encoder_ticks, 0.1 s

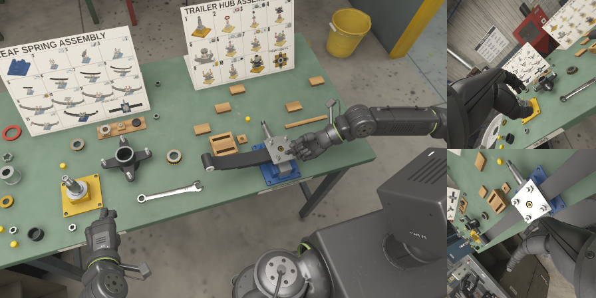R joints 72 52 -82 128 91 -41 149, 395 18 196, -8 100 -2, 20 0 -98, 39, tips 13 3 102, 13 72 96, 5 36 62, -8 34 55, -18 33 50. L joints 76 136 -89 125 128 -18 -38, 311 516 214, 42 0 -91, -91 0 -42, 36, tips 12 -15 104, 19 -64 105, 6 -64 105, -8 -34 56, -18 -33 50. Torso joints 709. Base. Camera 40 351 988, 45 -17 -88, -30 -95 3
2867,2634,1120,3501,3083,1585,3741,39,13,3,102,13,72,96,5,36,62,-8,34,55,-18,33,50,2907,3597,1034,3472,3503,1846,1610,36,12,-15,104,19,-64,105,6,-64,105,-8,-34,56,-18,-33,50,709,0,0,2048

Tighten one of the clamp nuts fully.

2869,2628,1124,3472,3117,1555,3570,34,13,3,98,14,62,91,5,37,63,-8,33,55,-18,33,49,2907,3597,1034,3472,3503,1846,1610,36,12,-15,104,19,-64,105,6,-64,105,-8,-34,56,-18,-33,49,709,0,0,2048
